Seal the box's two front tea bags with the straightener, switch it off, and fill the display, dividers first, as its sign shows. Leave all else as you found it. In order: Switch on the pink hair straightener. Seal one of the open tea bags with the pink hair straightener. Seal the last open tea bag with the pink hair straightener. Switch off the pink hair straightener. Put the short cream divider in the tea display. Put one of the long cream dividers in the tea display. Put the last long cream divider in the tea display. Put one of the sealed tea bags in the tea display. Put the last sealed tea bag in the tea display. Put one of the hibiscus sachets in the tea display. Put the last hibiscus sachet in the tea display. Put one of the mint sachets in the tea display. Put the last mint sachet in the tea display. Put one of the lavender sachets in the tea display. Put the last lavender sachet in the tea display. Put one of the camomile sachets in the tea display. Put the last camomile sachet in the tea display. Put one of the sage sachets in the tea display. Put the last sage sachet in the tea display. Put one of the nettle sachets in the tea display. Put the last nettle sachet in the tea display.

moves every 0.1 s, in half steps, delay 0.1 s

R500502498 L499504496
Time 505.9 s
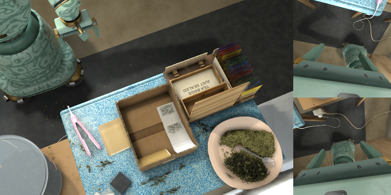C570 R345736345500600500406500465110e277695326 L437740392501600499407500464110e462672457

B501502500
B503509500
R504504497 B507518501
L506504499 B510526501
B513534501
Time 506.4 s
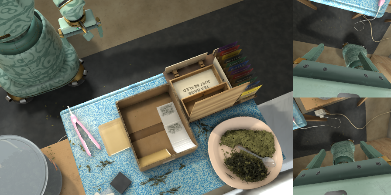C570 R351736345500600500407500464110e281695326 L442740393501600499407500464110e466672457

B516541501
B519548502
B521553502
B522557502
B522559502
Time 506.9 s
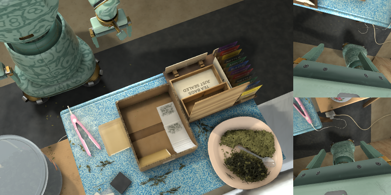C570 R378736345500600500407500464110e306695326 L469740393501600499407500463110e491672458

B523560502
B523560502
B523559502
B522556502
B520551501
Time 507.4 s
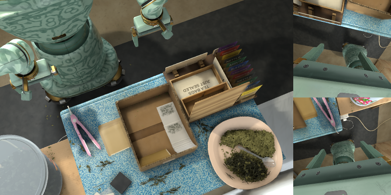C570 R416736345500600500407500463110e347695326 L506741394500600499407500463110e531672460

B517546501
L497502496 B515540501
B513532501
B510524501
B506516501
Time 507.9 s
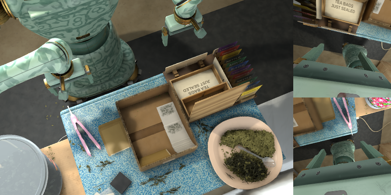C570 R438736345500600500407500463110e369695326 L528741395500600499407500462110e552672460

hold
hold
hold
hold
hold
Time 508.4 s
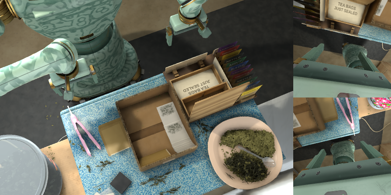C570 R439736345500600500407500463110e371695326 L529740395501600499407500462110e554672461

hold
hold
hold
Re494482503
Re491468506
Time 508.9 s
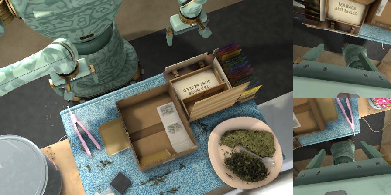C570 R439736345500600500407500463110e371695326 L529741395501600499407500462110e554672461

Re489460508
hold
hold
hold
R498526478500526502460
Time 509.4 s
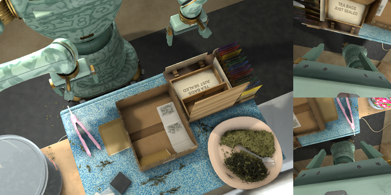C570 R439736345500600500407500463110e370690327 L529741395501600499407500462110e554672461

R494548456500552502500
R492560447502564502500
R494558446502564502500
R494558448500564502500
R494558448500564502500
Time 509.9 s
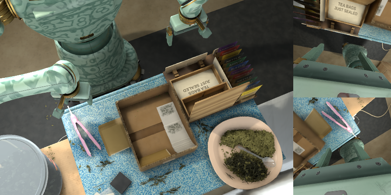C570 R437750333498600501401498516070e366699325 L529740395501600499407500462110e554672461

R494558448500564502500
R494558448500562502500
R494558450500562502500
R494558450500562502500
R495554452500560502500
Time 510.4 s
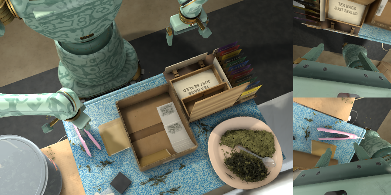C570 R435765320497600504427496568070e365710325 L529740395501600499407500462110e554672461

R494548456500554502500
R496536468500538502500
R498522480500520500500
R500510492500508500500
hold
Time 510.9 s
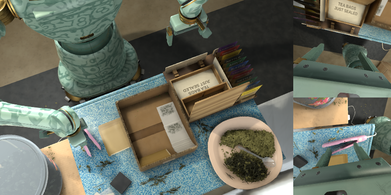C570 R434772313498600505450494587070e365715325 L529740395501600499407500462110e554672461

hold
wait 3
R502504498
R503506495
hold
hold
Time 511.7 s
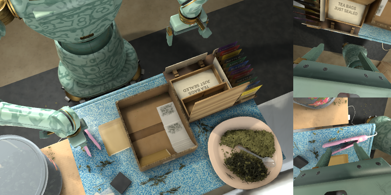C570 R434773313497600505450494587070e365715325 L529741395501600499407500462110e554672461

hold
R497534494500502500500
R495562493
R495564493
R499544496
R500532500500500500500
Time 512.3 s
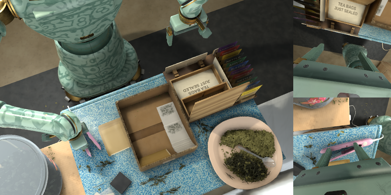C570 R433781312498600505451495587070e365720326 L529740395501600499407500462110e554672461

hold
R498530500
hold
hold
R498530500505500503484
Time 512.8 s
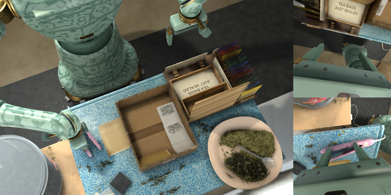C570 R433781312499600503451497587070e365720326 L529740395501600499407500462110e554672460

hold
hold
hold
R498524502502498502500
R497496505502490502500
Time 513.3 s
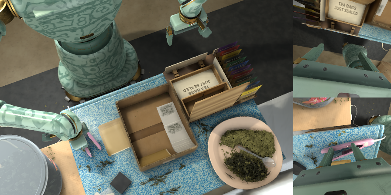C570 R434781312498600503451497587055e365720326 L529740395501600499407500462110e554672461

R495468507500476502500
R497460505496458501500
R498474509492446502494
R498492509492440502500
R499498506492438502500e488486500
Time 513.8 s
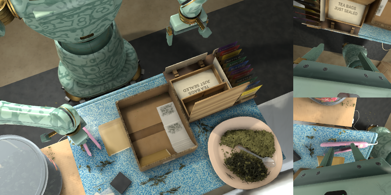C570 R433775314497600498425499567048e363713325 L529740395501600499407500462110e554672461

R499500506492438502500
R500502508492440502500
R498502509492440502500
R500502508492440500500
R500502508492440500500
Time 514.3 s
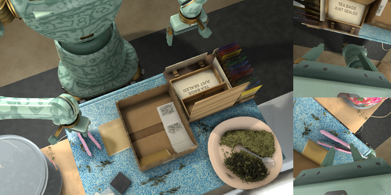C570 R432774316499599490402501521048e362711326 L529740395501600499407500462110e554672461

R500502510492440502500
R500502508492440502500
R502502508492440502500
R502502508492440502500
R502500508492444500500
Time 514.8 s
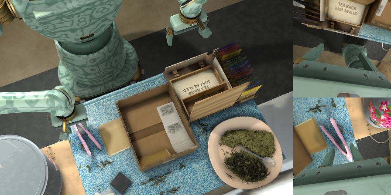C570 R432773319507598483408499460048e357707326 L529740395501600499407500462110e554672461

R499502506494464499500
R500504502498486500500
hold
hold
hold
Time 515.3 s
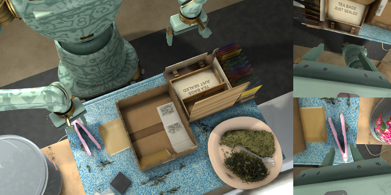C570 R432773321510598481419498441048e356706327 L529740395501600499407500462110e554672461

hold
L502502498
L507500497498500500500
L514494497496500499500e499506525
L520490498494500499500e496506531
L524486499492502500500e495510538
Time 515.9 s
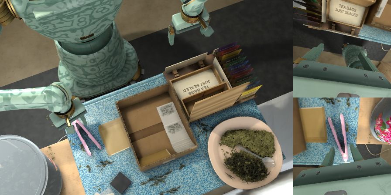C570 R432773321510598482419498442048e356706327 L532739395501600496407499462110e553673464

L530484498491502498500e498518543
L533482500489502498500e499524545
L533482500487504498500e497528547
L533480500485506499500e497532547
L534480497486510501500e499538545
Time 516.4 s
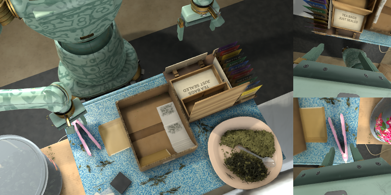C570 R432773321510598482419498442048e356706327 L540733396502599485406496466110e553680474

L532480496486512501500e499540539
L527484495485512499500e500542533
L525484491485514497500e501542526
L520484488485518497500e501540518
L517484484487520496500e502536512
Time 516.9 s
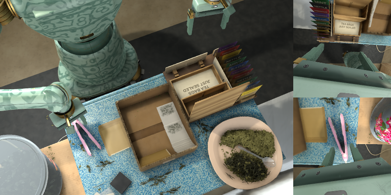C570 R432773321510598482419498442048e356706327 L547728396499596471402493479110e555692480

L515482481487520496500e503530504
L510484480487520496500e502526502
L506484480489518496500e502520502
L506484480491518494500e504516497
L504486481493516493500e504512497
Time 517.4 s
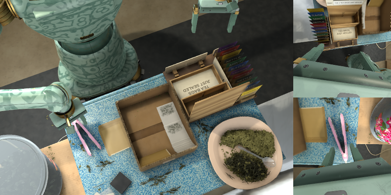C570 R432773321510598482419498442048e356706327 L550723391497592462400495498110e557701478

L503488483493514493500e502508500
L502490487495512495500
L502494489497510496500
L500496492498506498500
hold
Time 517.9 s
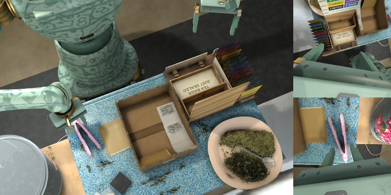C570 R432773321510598482419498442048e356706327 L550720389496591458400500509110e558703475

hold
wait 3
L501504496
hold
L501504496
hold
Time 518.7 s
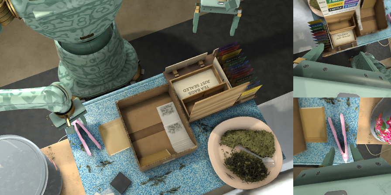C570 R432773321510598482419498442048e356706327 L550720388496591458400500508110e558703475

hold
L475522468513516491460
L449542439523534483460e532536382
L440552422528542478460
L441548426528542478468
L439548428526540479500
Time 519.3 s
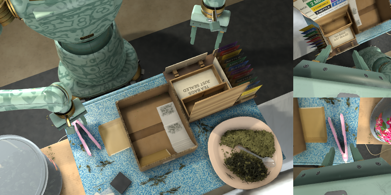C570 R432773320510598482419498442048e356706326 L540728376499597474406508532050e563710446

L439548426527540481500
L439548426529542480500e473480381
L441546426529542480500e464462389
R500502498 L441546426526540479500e453456393
L443548426527540481500e441466393
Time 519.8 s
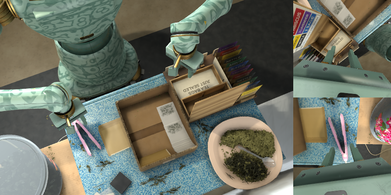C570 R432773321510598482419497442048e356706327 L524740357513599498427510567042e554705412

L445548425527540481500e432472399
L447552427525540481500e422484403
L457566435521536484500e425506419
L470580449518530488500
L490584471511518494500
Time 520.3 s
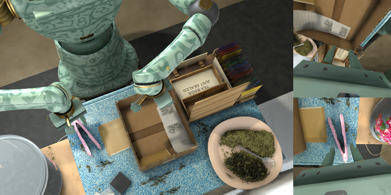C570 R432773321510598482419498442048e356706327 L510754339532594514455502590042e534706388

L507578493
L510550500
hold
L500504498
hold
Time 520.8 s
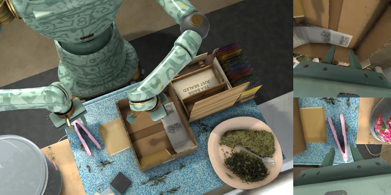C570 R432773321510598482419498442048e356706327 L511767338535593515460500592042e534713387

hold
hold
hold
L506522501494502513500
L511540504489502527500
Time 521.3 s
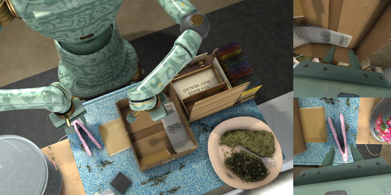C570 R432773321510598482419498442048e356706327 L511768338531594513461500592042e535715389

L517546505486502533500
L515544505486504533500
L513546506488504531500
L513548504489502529500e525556556
L509548502493502518500
